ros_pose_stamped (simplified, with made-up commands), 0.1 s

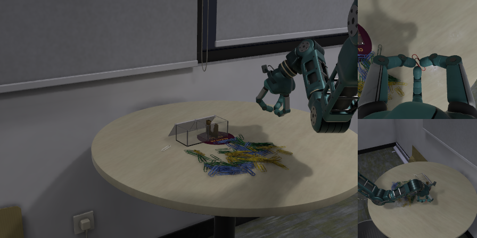R 558 -210 75, 26 -11 -96, -60 -80 -7, 10, tips 0 -12 135, 12 7 136, -11 7 135. Camera -437 793 524, 80 -50 -32, -53 -85 0
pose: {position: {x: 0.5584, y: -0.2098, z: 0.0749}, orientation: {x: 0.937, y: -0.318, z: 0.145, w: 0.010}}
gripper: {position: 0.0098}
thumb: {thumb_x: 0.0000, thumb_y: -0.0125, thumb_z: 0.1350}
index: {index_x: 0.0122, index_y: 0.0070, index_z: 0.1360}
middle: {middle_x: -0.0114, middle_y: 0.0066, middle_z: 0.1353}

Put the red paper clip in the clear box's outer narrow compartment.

pose: {position: {x: 0.5806, y: -0.1658, z: 0.0839}, orientation: {x: 0.923, y: -0.354, z: 0.152, w: -0.009}}
gripper: {position: 0.0000}
thumb: {thumb_x: 0.0000, thumb_y: -0.0120, thumb_z: 0.1347}
index: {index_x: 0.0078, index_y: 0.0044, index_z: 0.1336}
middle: {middle_x: -0.0090, middle_y: 0.0045, middle_z: 0.1334}
